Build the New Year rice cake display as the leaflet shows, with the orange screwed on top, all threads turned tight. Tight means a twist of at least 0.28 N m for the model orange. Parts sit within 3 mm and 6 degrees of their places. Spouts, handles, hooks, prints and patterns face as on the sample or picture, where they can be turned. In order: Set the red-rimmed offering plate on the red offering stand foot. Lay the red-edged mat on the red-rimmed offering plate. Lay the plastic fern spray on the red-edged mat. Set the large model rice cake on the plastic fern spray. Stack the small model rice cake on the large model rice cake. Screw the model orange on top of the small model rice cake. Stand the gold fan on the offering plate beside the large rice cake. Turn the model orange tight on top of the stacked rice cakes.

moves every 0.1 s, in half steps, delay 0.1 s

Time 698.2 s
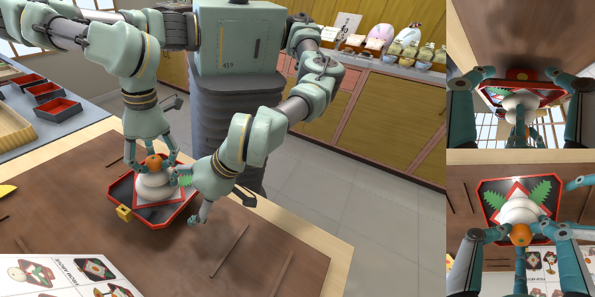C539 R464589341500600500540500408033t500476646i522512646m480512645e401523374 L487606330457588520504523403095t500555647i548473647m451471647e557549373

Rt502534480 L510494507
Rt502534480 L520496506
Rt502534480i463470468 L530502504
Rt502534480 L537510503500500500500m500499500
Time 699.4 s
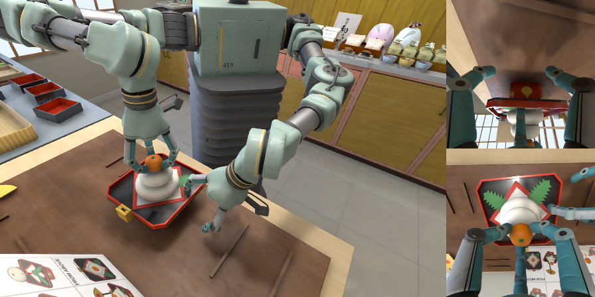C539 R464589341500600500540500408033t500476646i523512646m480512645e401523374 L494613330458588520504523403094t500555647i548473647m453472646e564553373

Rt502534480 L495498489m499500500
Rt502534480 L495498489
Rt502534480 L496498491
Rt502534480 L497498493m498501501
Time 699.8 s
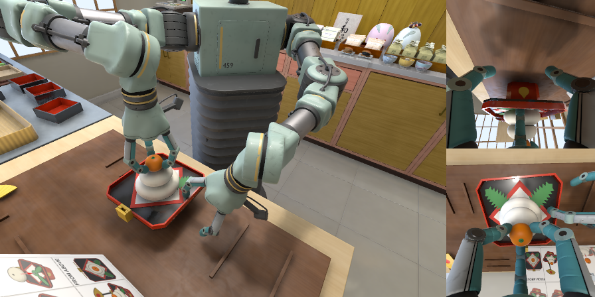C539 R464589341500600500540500408033t500476646i523512646m480512645e401523374 L493613328458588520503524403094t500555647i548473647m453472646e560553373

Rt502534480
Rt502534480
Rt502534480
Rt502534480
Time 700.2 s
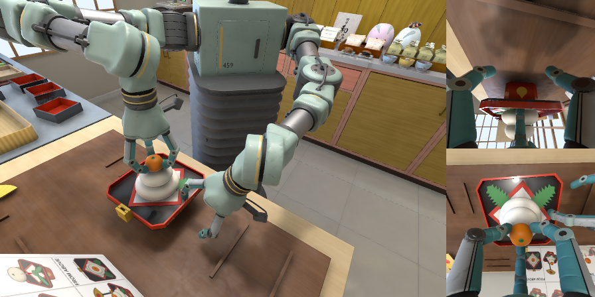C539 R464589341500600500540500408033t500476646i523512646m480512645e401523374 L493613327457588520503523403094t500555647i548473647m453472647e558553374

Rt502534480 Lm498501500
Rt502534480
Rt502534480 L503496507
Rt502534480 L504492509
Rt502534480 L503482512
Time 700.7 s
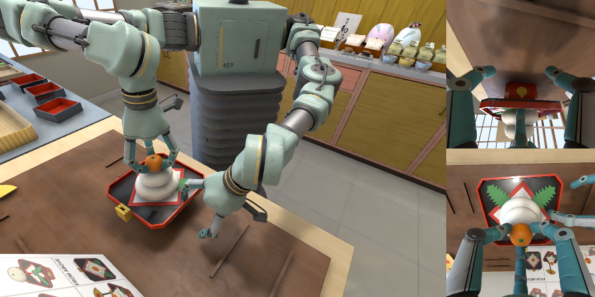C539 R464589341500600500540500408033t500476646i523512646m480512645e401523374 L493613327457588520503523403094t500555647i548473647m452473647e558553374

Rt502534480 L501470513m499500499
Rt502534480 L493460514m500500499
Rt502534480 L486456517m501499500
Rt502534480 L477458517
